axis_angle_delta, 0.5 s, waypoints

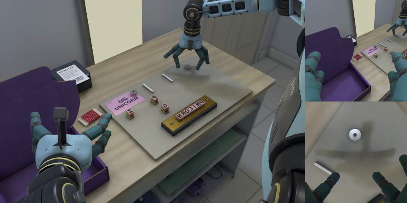R 450 -466 73, -1 2 -100, -95 -31 0, 112, tips 19 -92 115, 19 75 124, -19 37 131, -19 -38 131. L 466 164 319, 54 -77 -34, -83 -54 -12, 112, tips 19 66 131, 19 -66 131, -19 -66 131, -19 66 131. Base. Camera 172 415 720, 32 -65 -68, -89 -45 1

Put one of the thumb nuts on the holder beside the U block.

right position: 2.7 -6.4 -1.4; rotation: -0.04 -0.04 1.00 12.1; gripper: 11.1; thumb: 0.0 0.1 0.0; index: 0.0 0.3 -0.1; middle: 0.0 0.0 0.0; ring: 0.0 0.0 0.0
left position: 0.0 0.0 0.0
base: 0.0 0.0 0.0
